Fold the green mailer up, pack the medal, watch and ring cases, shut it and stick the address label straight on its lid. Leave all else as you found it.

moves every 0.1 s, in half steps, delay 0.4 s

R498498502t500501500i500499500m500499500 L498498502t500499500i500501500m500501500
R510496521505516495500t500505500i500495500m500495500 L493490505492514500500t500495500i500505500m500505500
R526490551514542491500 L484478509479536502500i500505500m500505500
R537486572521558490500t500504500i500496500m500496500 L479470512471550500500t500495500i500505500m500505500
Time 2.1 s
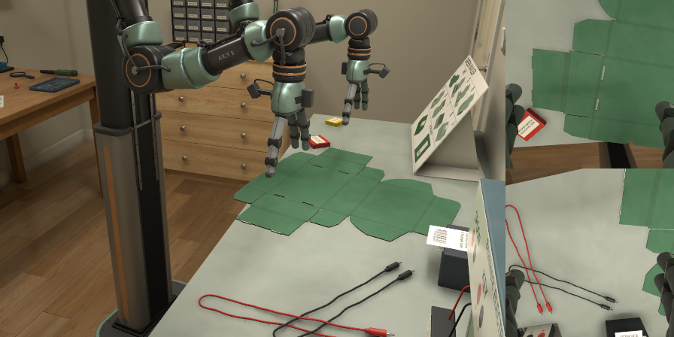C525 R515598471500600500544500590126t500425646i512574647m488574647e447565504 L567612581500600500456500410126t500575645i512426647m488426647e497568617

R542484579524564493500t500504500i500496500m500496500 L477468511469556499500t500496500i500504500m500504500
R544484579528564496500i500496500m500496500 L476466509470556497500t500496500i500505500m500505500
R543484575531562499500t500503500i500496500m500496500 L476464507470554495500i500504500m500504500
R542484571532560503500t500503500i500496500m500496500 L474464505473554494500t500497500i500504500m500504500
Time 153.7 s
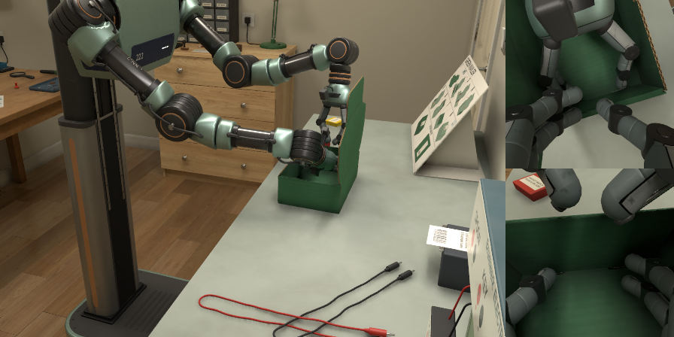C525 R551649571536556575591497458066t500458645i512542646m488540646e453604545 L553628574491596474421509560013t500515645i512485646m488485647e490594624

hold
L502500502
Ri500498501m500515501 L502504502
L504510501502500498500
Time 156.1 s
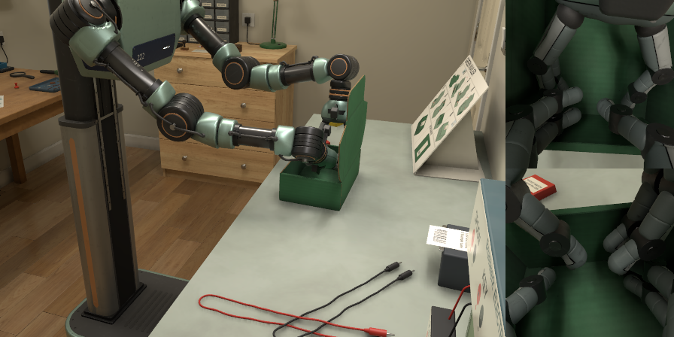C525 R551649572535557574590500457067t500457646i512541647m488542647e453604545 L554639573492597477406500535014t500516646i512485646m488485647e489595624

hold
hold
R488484473491490496500 L497472497
R475468445481480494500i500499500 L498446500
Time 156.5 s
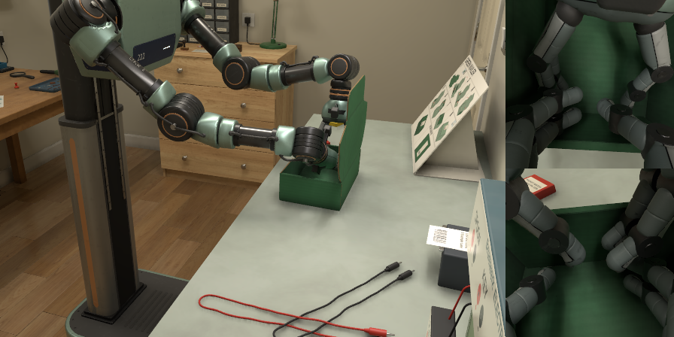C525 R552649572535557574590500457067t500457646i512541647m488542647e453604545 L554639573492597477406500535014t500516646i512485646m488485647e489595624

R468456431479480493500t500504500i500497500m500497500 L501448513
R466450431482484496500t500502500i500498500 L507468526502502500500
R465442429486490499500t500505499i500496499m500496499 L505484522
R464436433492496500500t500501500i500499500m500498500
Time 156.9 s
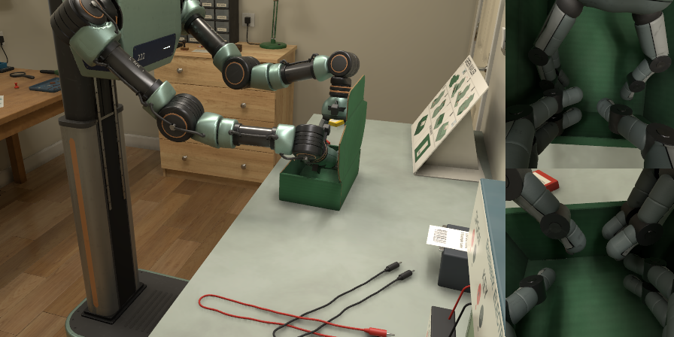C525 R549646566531562572593495464067t500457646i512541647m488542647e453604543 L554633573492597477406500535014t500516646i512485646m488485647e489594623

R462438432496500501500t500504500i500497500m500498500
R463440435496500501500t500499500i500500501m500500501 L498498502
R476460460498500502500t500499500m500501500 L498498502
Ri500501500m500501500
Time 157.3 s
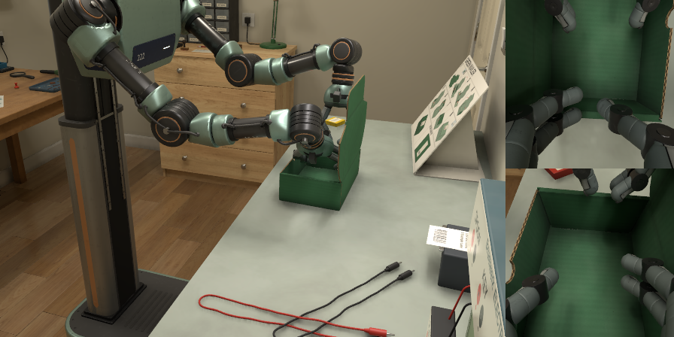C525 R542636552527568568595490472060t500461645i512538646m488538646e451605538 L555629577491597478407500536014t500516646i512485646m488485647e491593625

Rm500500499
hold
R498498502
hold
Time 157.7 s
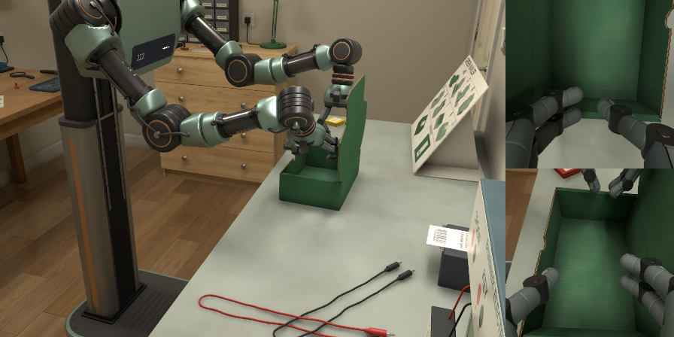C525 R536626541527570566595490472060t500461645i512538647m488539647e448605530 L555629577491597478407500536014t500516646i512485646m488485647e491593625

L496498501
Rm500500501 L496496501
hold
hold
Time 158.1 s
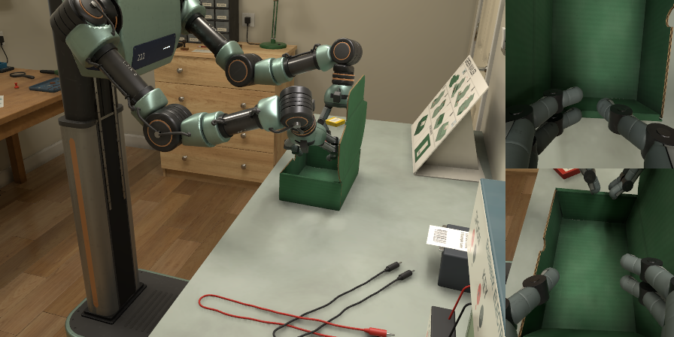C525 R536626542527570566595490472060t500461645i512538647m488538646e448605530 L555629577491597478407500536014t500516646i512485646m488485647e491593625

hold
L497508503
L499516506
L499518506
L500516502
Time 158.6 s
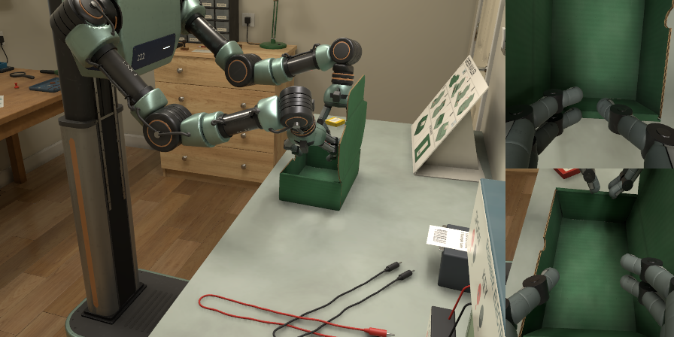C525 R536626542527570566595490472060t500461645i512538647m488538647e448605530 L555629577491597478407500536014t500516646i512485646m488485647e491593625

L497524503
L495530505m500498502
L495538505m500497503
L492544507m500496504
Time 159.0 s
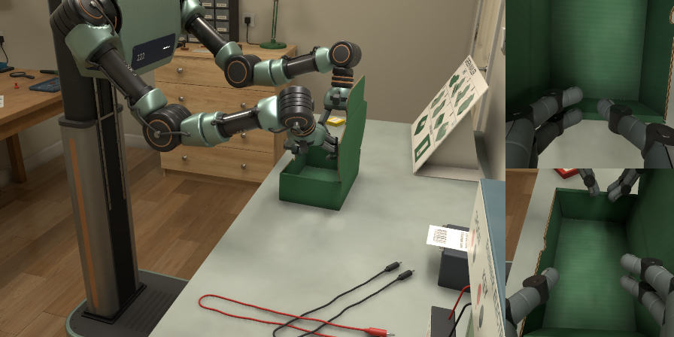C525 R536626542527570566595490472060t500461645i512538647m488538647e448605530 L555631577492597478407501536013t500516646i512485646m488486645e491594625

L490552508m500494506
L488558508m500492508
L488556510m500490510
Lm500488511
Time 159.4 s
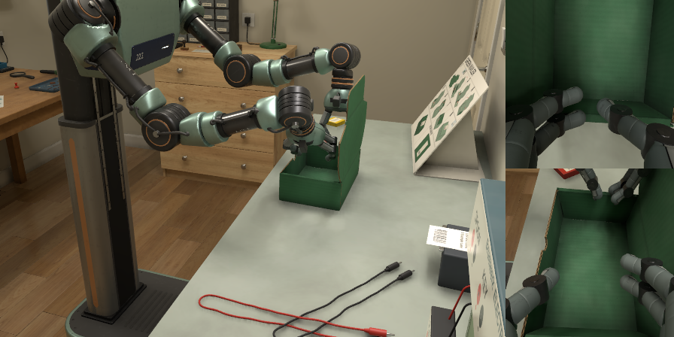C525 R536626541527570566595490472060t500461645i512538647m488538647e448605530 L556633576495597477407503536011t500516646i512485646m488490641e491594625

Lm500486512
Lm500484512
L483550513m500481513
L483528511497500512500
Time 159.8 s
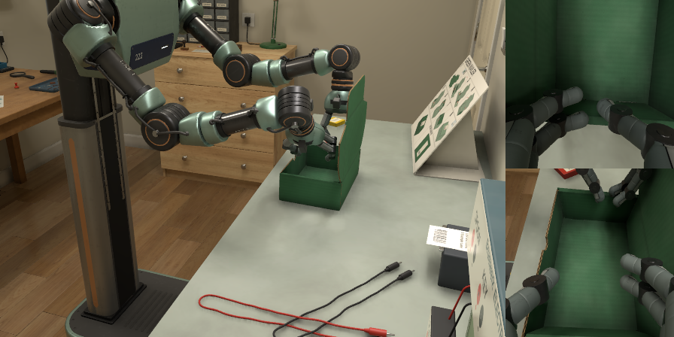C525 R536626541527570566595490472060t500461645i512538647m488538647e448605530 L557633576496597477407505536010t500516646i512485646m488492640e491594625

L485500511495500511500t500503499i500497500m500478511
L489480512492498510500t500503500m500478509
L495464513488498510500t500503500i500497500m500480505
L498464526479500510500t500510500i500490500m500479500
L495472542471500512500t500502500i500498500m500505496
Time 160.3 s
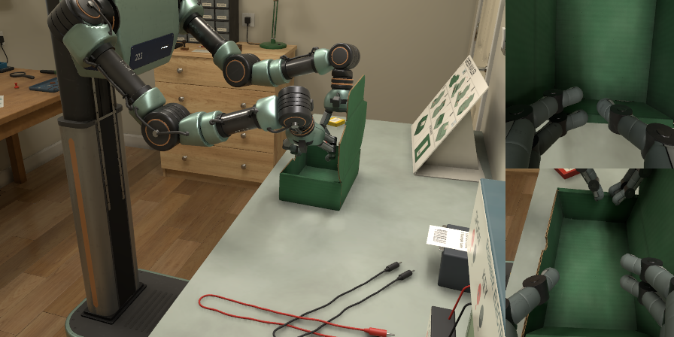C525 R536626542527570566595490472060t500461645i512538647m488538647e449605530 L556632577494597477407503536012t500516646i512485646m488489646e491594625

L495484550468500513500t500508500i500492500m500503495
L496488546471500510500t500514500i500486500m500498496
L498492528482500506500t500516500i500484500m500491497
L498496508493500503500
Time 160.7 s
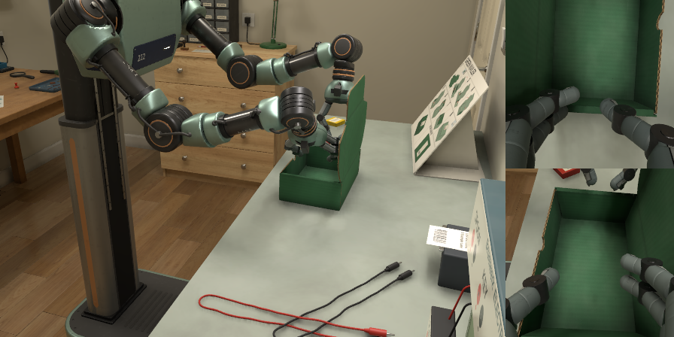C525 R537626541527570566595490472060t500461645i512538647m488538647e448605530 L555626579488594468407500535030t500521646i512481646m488467652e492595629

hold
Lm500498500
L498500510500498500500t500504500i500496500m500496500
L509510553503480503500t500507500i500493500m500492500
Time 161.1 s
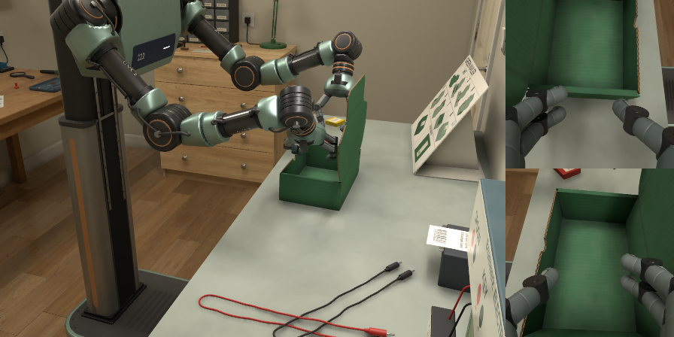C525 R536626542527570566595490472060t500461645i512538647m488538647e448605530 L555624588481585451406500535050t500534646i512467647m488467647e494600642

L521518601509460506500m500493500
L524514622508452508500
L523506628509452506500
L521504628511452506500
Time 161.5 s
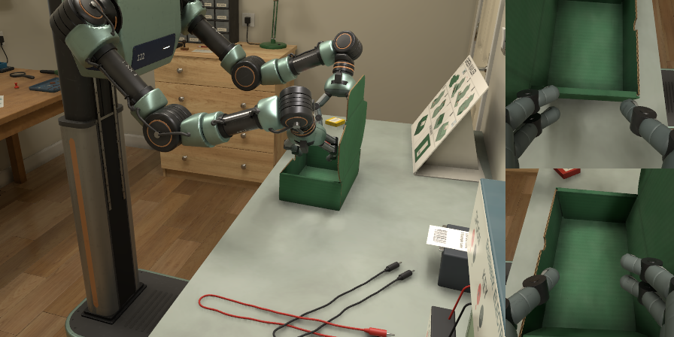C525 R536626541527570566595490472060t500461645i512538647m488538647e448605530 L555624589482585450406500533063t500541646i512461647m488461646e494601646

L518506625511454505500
L516508622509456504500
L516508622510456502500
L513510626510456500500
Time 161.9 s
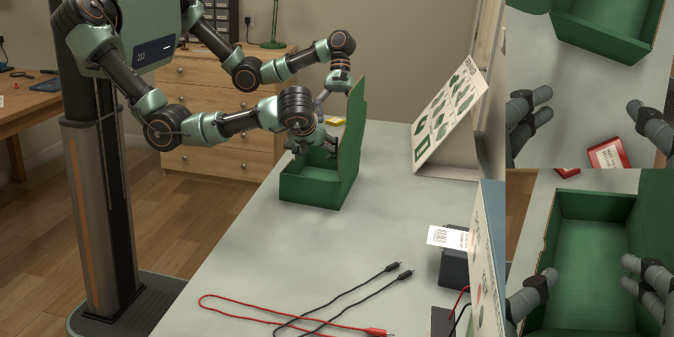C525 R536626542527570566595490472060t500461645i512538647m488538647e448605530 L561626612494587452400494503073t500546645i512456647m488455646e493605661

L511510625510456500500
L510510623508458500500
L508512621509460498500
L508522623509460496500
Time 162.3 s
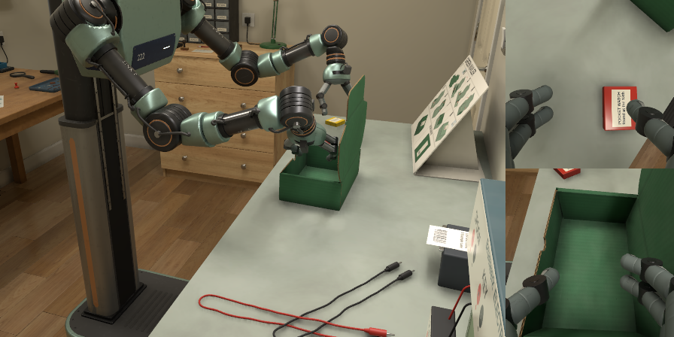C525 R536626542527570566595490472060t500461645i512538647m488538647e448605530 L567629643508591460407493464073t500546645i512456647m488455646e488603688

L506528612509464496500
L501518570507478497500
L500504520
L498498498
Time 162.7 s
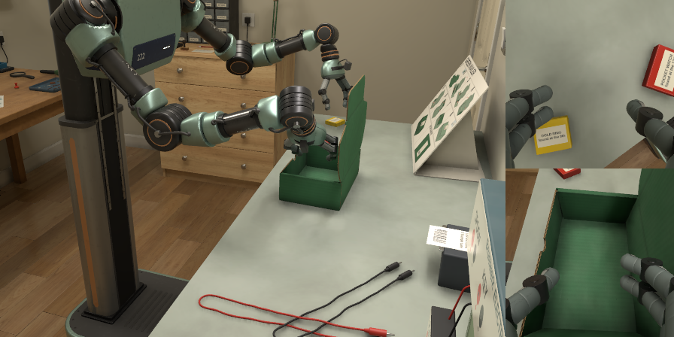C525 R536626542527570566595490472060t500461645i512538647m488538647e448605530 L570631667518593469421496439073t500546645i512456646m488455646e484599702

hold
hold
hold
L496536499t500498500i500502500m500502500
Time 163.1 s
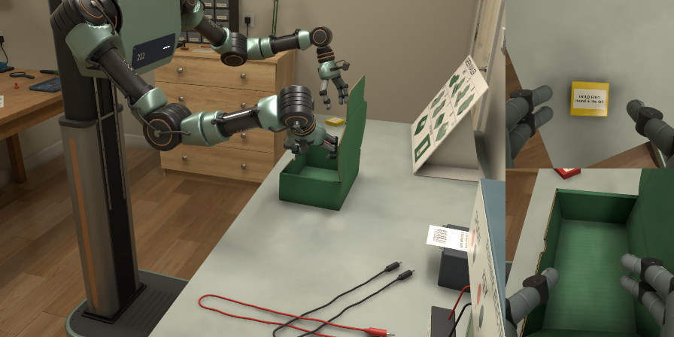C525 R536626542527570566595490472060t500461645i512538647m488538647e448605530 L571636683525594477432500427073t500546645i512456646m488455646e479595711

L497572497t500494500i500505500m500505500
L497572495t500499500i500501500m500501500
L497548497t500494500i500505500m500505500
L497524497t500499500i500501500m500501500
